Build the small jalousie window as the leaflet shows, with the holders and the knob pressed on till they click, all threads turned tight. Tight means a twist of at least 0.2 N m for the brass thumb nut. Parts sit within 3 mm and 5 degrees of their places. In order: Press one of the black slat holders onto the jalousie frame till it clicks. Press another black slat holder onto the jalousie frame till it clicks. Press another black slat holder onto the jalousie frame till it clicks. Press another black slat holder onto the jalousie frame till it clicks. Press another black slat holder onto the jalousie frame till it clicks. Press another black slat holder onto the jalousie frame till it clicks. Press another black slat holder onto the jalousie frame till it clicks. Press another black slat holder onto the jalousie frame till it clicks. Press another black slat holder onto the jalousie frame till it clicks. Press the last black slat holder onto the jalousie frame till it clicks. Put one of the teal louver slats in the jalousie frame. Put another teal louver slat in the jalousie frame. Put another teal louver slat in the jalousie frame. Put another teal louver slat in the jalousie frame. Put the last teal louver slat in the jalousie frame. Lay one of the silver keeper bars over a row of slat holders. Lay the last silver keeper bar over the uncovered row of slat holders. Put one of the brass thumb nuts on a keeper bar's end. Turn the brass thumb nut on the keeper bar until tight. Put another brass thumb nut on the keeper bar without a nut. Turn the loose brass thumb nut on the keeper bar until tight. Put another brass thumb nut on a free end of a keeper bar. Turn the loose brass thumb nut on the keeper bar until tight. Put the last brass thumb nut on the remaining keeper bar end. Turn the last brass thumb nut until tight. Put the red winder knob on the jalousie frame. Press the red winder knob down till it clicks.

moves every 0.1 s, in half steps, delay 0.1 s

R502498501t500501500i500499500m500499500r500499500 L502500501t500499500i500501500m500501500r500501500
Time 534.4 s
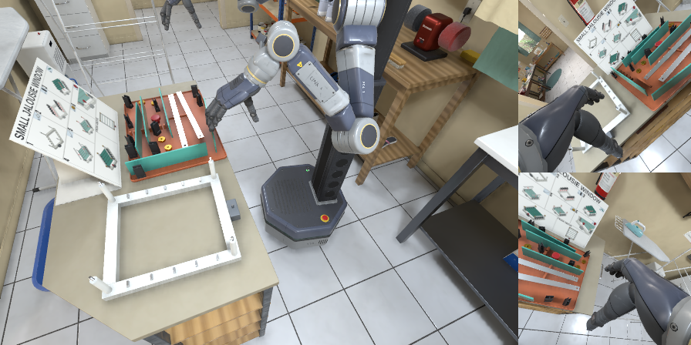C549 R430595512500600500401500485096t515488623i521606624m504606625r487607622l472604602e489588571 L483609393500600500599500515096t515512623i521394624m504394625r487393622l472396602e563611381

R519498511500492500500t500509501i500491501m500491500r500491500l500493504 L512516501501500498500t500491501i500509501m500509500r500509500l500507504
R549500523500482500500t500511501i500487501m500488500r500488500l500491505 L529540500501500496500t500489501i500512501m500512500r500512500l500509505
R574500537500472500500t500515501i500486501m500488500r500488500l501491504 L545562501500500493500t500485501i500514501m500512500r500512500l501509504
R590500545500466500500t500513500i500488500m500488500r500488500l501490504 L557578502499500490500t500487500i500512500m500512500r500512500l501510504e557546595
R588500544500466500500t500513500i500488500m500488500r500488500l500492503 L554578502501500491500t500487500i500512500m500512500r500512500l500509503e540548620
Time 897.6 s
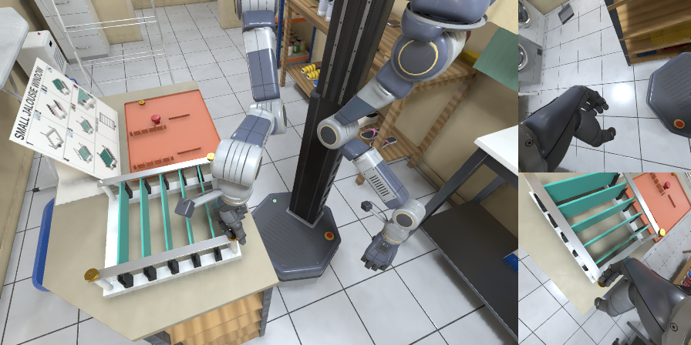C549 R488633322529588463445547569032t515525625i524572626m507572627r490540566l479539560e509604391 L597708345526591534556458571038t515480624i521427625m504426625r488426622l472424610e558622401

R503492509500426500500i501506501m500498499e499510508
R502496512500396500500i500502501m500497499
R502498512500388500500i499496500m500497499
R502500511500388500500i499492498
R500502510500386500500i499492498
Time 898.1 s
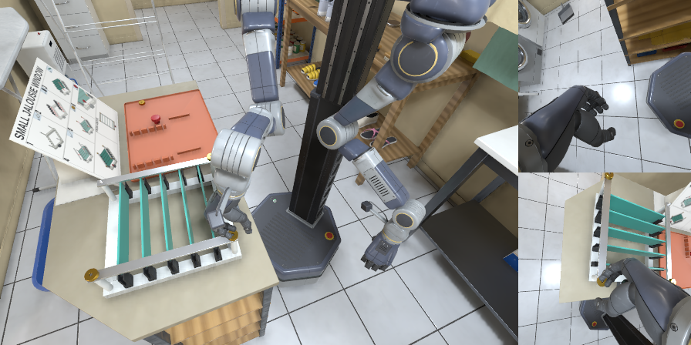C549 R489632325547588495412547510032t515525625i524575627m507569626r490540566l479539560e506607393 L597708345526591534556458571038t515480624i521427625m504426625r488426622l472424610e558622401

R498500510500386500500
R496500510498386500500
R496498510498386500500
R494500509500386500500
R493500507500388500500
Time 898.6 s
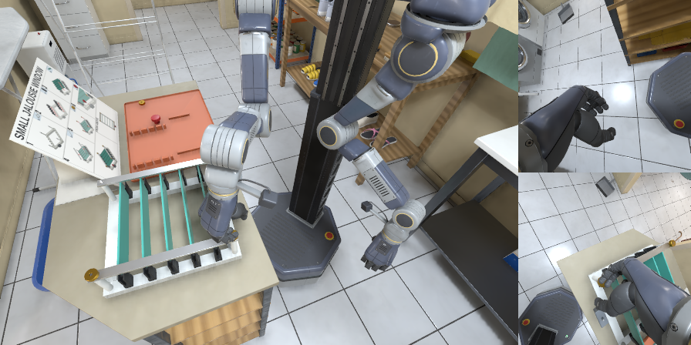C549 R487632328522588541458547422029t515525625i524569626m507569626r490540566l479539560e496610396 L597708345526591534556458571038t515480624i521427625m504426625r488426622l472424610e558622401

R493500505500388500500
R491500503500386500500
R492498501500386500500
R492498501500386500500
R494500499500386498500
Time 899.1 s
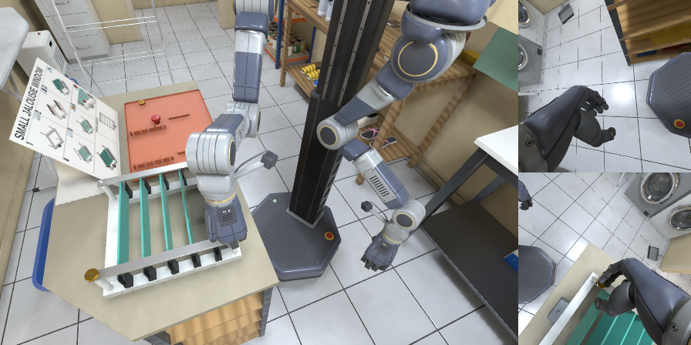C549 R483632328474588540548548426029t515525625i524569626m507569626r490540566l479539560e488608394 L597708345526591534556458571038t515480624i521427625m504426625r488426622l472424610e558622401

R494500497498388498500
R494500497498388500500
R497498495500386500500e488482488
R499498494500386500500
R503500494500386500500
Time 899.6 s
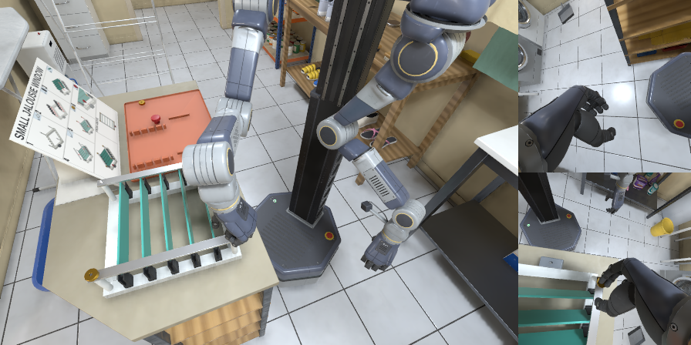C549 R482632325453588496588547507029t515525625i524569626m507569626r490540566l479539560e483603390 L597708345526591534556458571038t515480624i521427625m504426625r488426622l472424610e558622401

R503500496500388500500
R503498496500388498500
R505500497500386498500
R505500497500386500500
R506498499500388500500e463484502
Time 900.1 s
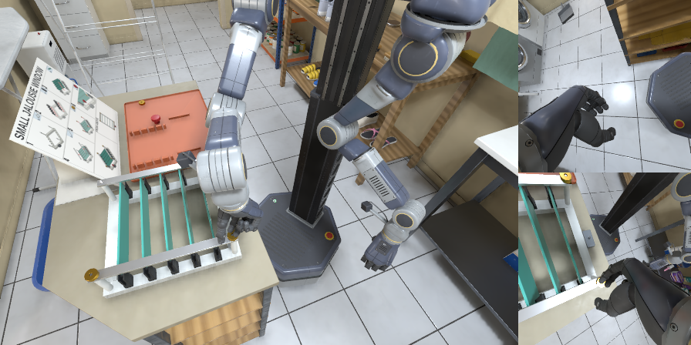C549 R484632322481588457536547581029t515525625i524569626m507569626r490540566l479539560e478600389 L597708345526591534556458571038t515480624i521427625m504426625r488426622l472424610e558622401

R506502501500418500500e457482503
R502510502500462500500
R500514502500496500500e486494502
R500514502500516500500e486492500
R498514500498546500500e482488499
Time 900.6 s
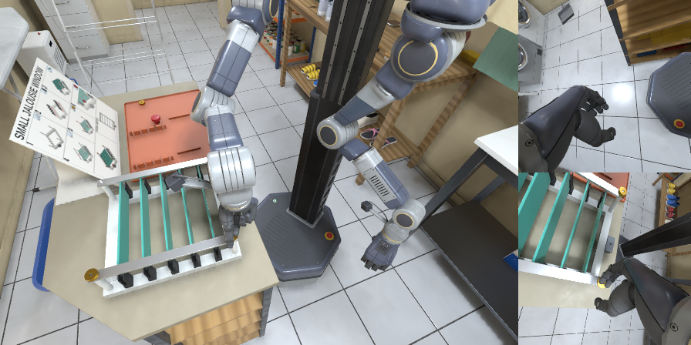C549 R485634322496588453507547588027t515525625i523566625m506567625r490540566l479539560e470597390 L597708345526591534556458571038t515480624i521427625m504426625r488426622l472424610e558622401

R496512499498584498500e488492500
R494512499500608498500i500504501e504504501
R494510501500614500500i501505501m500503501
R493510503498614502500i501506502m500504502
R495510505498614502500i501507502
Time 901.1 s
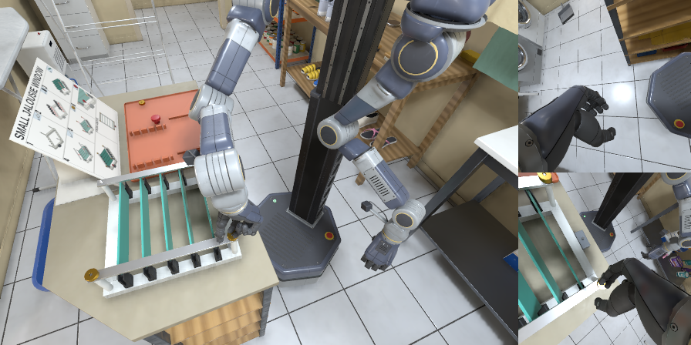C549 R483634323461589475575546548025t515525625i523565624m507566624r490540566l479539560e471598390 L597708345526591534556458571038t515480624i521427625m504426625r488426622l472424610e558622401

R495510507500616500500m500505502
R497512508500616500500i501508502
R498512510500616502500i501509502m499505502
R500512510500614502500
R502512511500614502500i501511502m499506503
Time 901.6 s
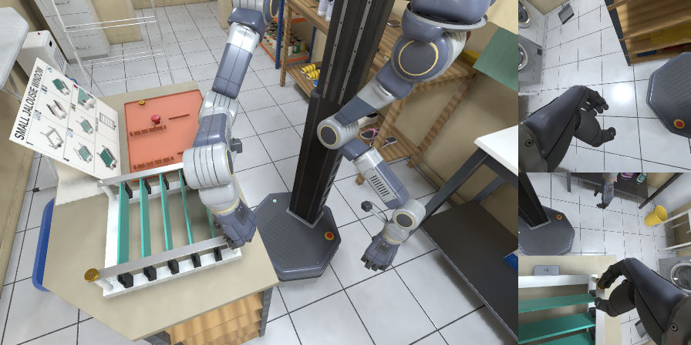C549 R482634327459589522578546458025t515525625i523565625m506567625r490540566l479539560e474603394 L597708345526591534556458571038t515480624i521427625m504426625r488426622l472424610e558622401

R502512511502616502500
R505512509502616500500i502512502m500507503
R507512509502616500500i502512501m500507502
R507512507502614500500i503513501
R509512506504614501500
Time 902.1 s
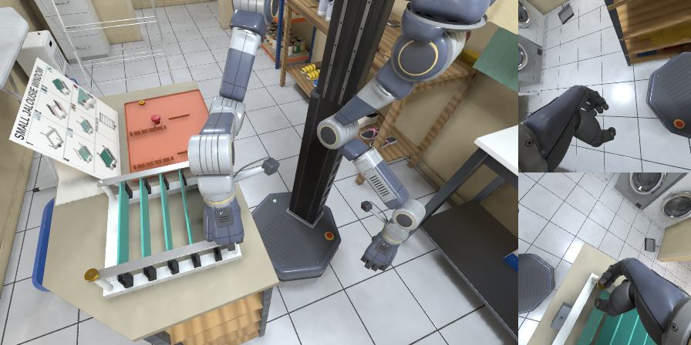C549 R485634328499589546502546411027t515525625i523567625m506568625r490540566l479539560e479609397 L597708345526591534556458571038t515480624i521427625m504426625r488426622l472424610e558622401

R510512504504614499500i503512502
R510514502502614498500m501507502
R510514500502616500500i502512502
R510514500504616499500
R509514497502614498500
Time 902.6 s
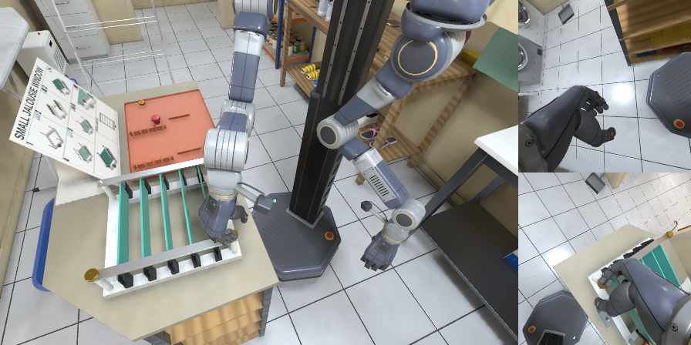C549 R488634327537589527429546447028t515525625i524568625m506569625r490540566l479539560e486611398 L597708345526591534556458571038t515480624i521427625m504426625r488426622l472424610e558622401

R507514495502614498500
R505514495503614496500m501505503
R503516494503614496500i502511502m501504503
R501516494502612498500e549488486
R499516494500610498500m501503502e565484484
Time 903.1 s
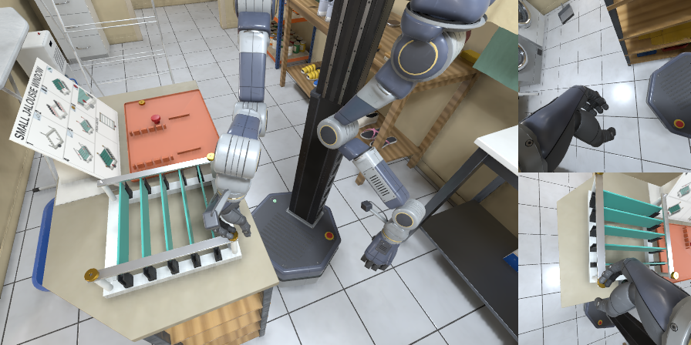C549 R488634324542588480419547536029t515525625i524569625m506570626r490540566l479539560e494609395 L597708345526591534556458571038t515480624i521427625m504426625r488426622l472424610e558622401

R501516496500586498500e555486489
R502518500500542498500m501503501e527494496
Ri501509502m500502501
hold
R502518500501502496500i501509501m500502500
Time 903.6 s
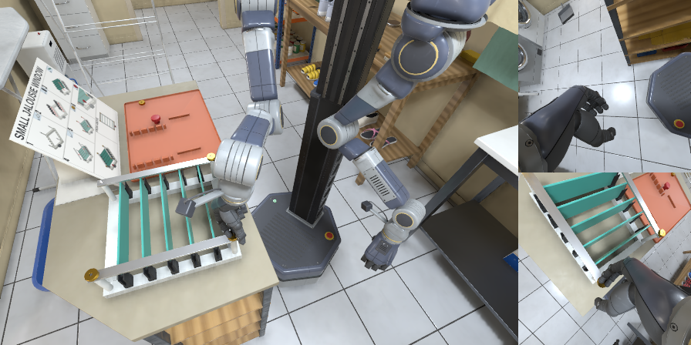C549 R487634322528588463445547569029t515525625i524569626m507569626r490540566l479539560e504606392 L597708345526591534556458571038t515480624i521427625m504426625r488426622l472424610e558622401

R504518501m500502500
hold
R504508501i501509501e516500501
R504496501m500501501e537488494
R504490503500476500500e533492499
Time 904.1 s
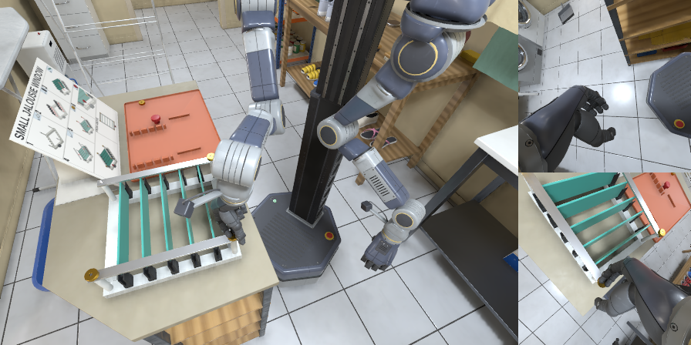C549 R488633322529588463445547569030t515525625i524570626m507571626r490540566l479539560e505605391 L597708345526591534556458571038t515480624i521427625m504426625r488426622l472424610e558622401

R505492507500430500500m500498499e503508509
R504496511500398500500i500501501e479520515
R502498512500388500500i499493500m500498499e473520518
R500498512500386498500i499491499
R500500510500386498500
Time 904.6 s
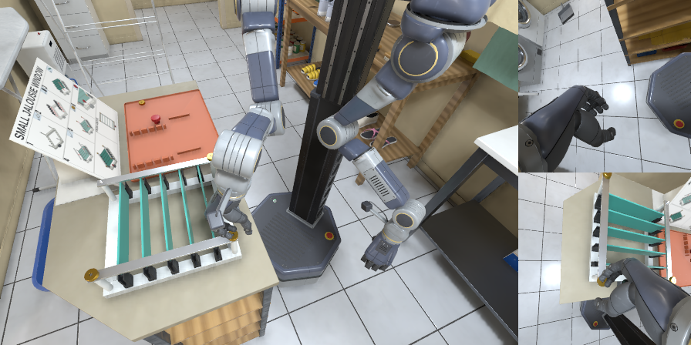C549 R489632325547588499412547502030t515525625i524572627m507569625r490540566l479539560e504608394 L597708345526591534556458571038t515480624i521427625m504426625r488426622l472424610e558622401

R498500510498386500500
R498500510498386500500
R496500510500388500500
R494500509500388500500
R493500507500386500500
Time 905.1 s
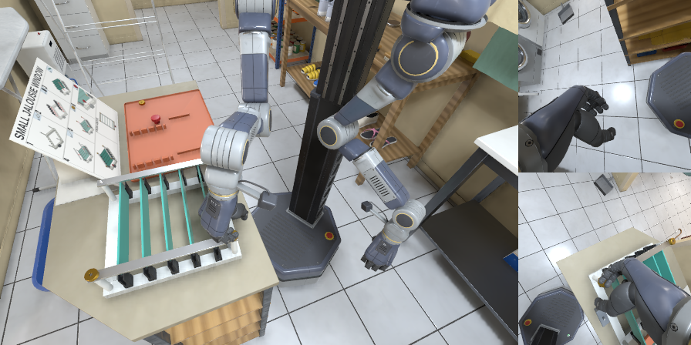C549 R488632328524588541456547424028t515525625i524569626m507568625r490540566l479539560e496610396 L597708345526591534556458571038t515480624i521427625m504426625r488426622l472424610e558622401

R491500505500386500500
R491500503498386500500
R491500503498386500500
R492498501500388500500
R494498499500388500500
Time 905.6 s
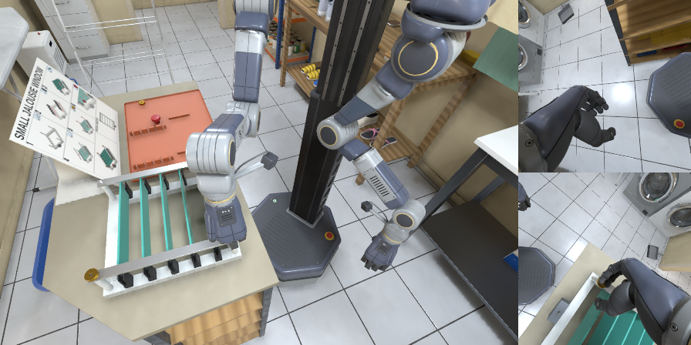C549 R483632328475588540546547425028t515525625i524569626m507568625r490540566l479539560e488608394 L597708345526591534556458571038t515480624i521427625m504426625r488426622l472424610e558622401

R494500497500386498500
R494500497500386498500
R497498495498388500500
R499500494498388500500
R501500494500386500500
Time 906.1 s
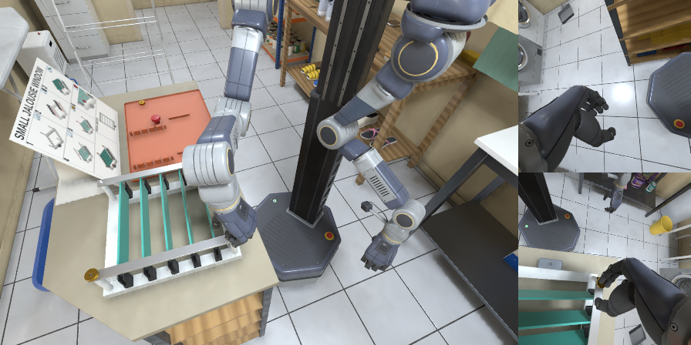C549 R482633325453588497588547505028t515525625i524569626m507568625r490540566l479539560e482603391 L597708345526591534556458571038t515480624i521427625m504426625r488426622l472424610e558622401

R501500496500386500500e489486490
R503498496500386500500
R507498497500388500500
R507500497500388500500e472488497
R507498497500386500500e445474499
